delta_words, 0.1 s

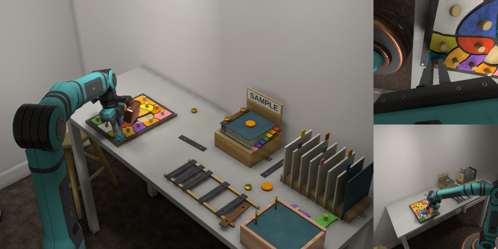R -309 1168 1601, 15 99 -7, 36 1 93, 13. Base. Camera 1212, -2 58 81, 100 4 0

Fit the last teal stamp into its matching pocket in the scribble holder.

R right 1 down 5 tipaway 0 close 12
